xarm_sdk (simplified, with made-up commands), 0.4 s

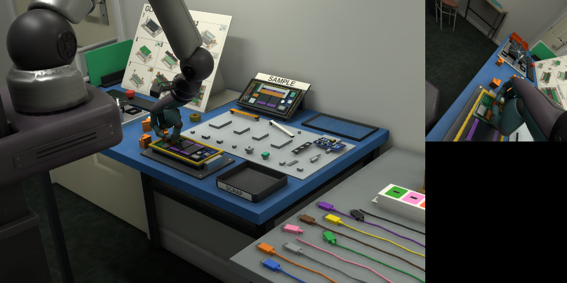R 387 163 24, -4 -2 -100, -11 99 -2, 2, tips 18 34 107, 19 57 108, 7 45 63, -10 42 56, -22 42 51. Base. Camera -308 -952 617, 54 73 -42, 78 -63 -8
arm.set_servo_cartesian([387.2, 163.2, 24.2, -178.9, -2.2, -173.5])
arm.set_gripper_position(14)
arm.move_thumb(18.0, 34.4, 106.6)
arm.move_index(18.7, 56.8, 107.6)
arm.move_middle(6.7, 45.1, 62.7)
arm.move_ring(-9.9, 42.2, 55.9)
arm.move_little(-21.8, 42.0, 50.9)
base.move(0.0, 0.0, 0.0)

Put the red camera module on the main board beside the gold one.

arm.set_servo_cartesian([383.9, 164.6, 21.5, -178.9, -2.2, -173.6])
arm.set_gripper_position(0)
arm.move_thumb(18.6, 41.4, 103.4)
arm.move_index(19.3, 51.2, 104.7)
arm.move_middle(6.8, 45.1, 62.6)
arm.move_ring(-10.0, 42.4, 55.8)
arm.move_little(-21.4, 42.0, 50.7)
